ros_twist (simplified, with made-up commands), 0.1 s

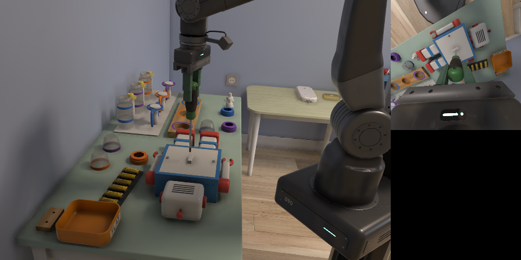R 334 -310 277, 0 1 -100, 86 51 1, 31. Base. Camera 776 386 585, -49 -75 -45, -85 53 4

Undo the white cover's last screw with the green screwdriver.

twist: {linear: {x: 0.037, y: -0.029, z: 0.000}, angular: {x: 0.01, y: 0.01, z: -2.06}}
gripper: {position: 0.021}
cmd_vel: {linear: {x: 0.000, y: 0.000}, angular: {z: 0.00}}
